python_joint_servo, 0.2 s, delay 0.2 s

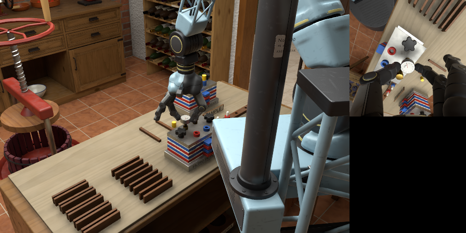R joints -25 35 4 124 -8 21 -32, 530 252 180, 2 0 -100, 39 92 0, 33, tips 0 -29 176, 30 98 175, 0 27 178, -30 97 175. Torso joints 685. Base. Camera -529 393 810, 86 -8 -51, -10 -99 -1
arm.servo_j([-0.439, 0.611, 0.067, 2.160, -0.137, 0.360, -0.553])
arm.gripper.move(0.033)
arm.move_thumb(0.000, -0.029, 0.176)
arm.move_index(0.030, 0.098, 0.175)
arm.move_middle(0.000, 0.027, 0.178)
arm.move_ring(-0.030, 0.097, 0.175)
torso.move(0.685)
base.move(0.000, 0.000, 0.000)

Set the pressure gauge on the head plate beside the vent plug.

arm.servo_j([-0.443, 0.626, 0.063, 2.159, -0.140, 0.345, -0.550])
arm.gripper.move(0.018)
arm.move_thumb(0.000, -0.027, 0.176)
arm.move_index(0.030, 0.110, 0.168)
arm.move_middle(0.000, 0.023, 0.177)
arm.move_ring(-0.030, 0.109, 0.169)
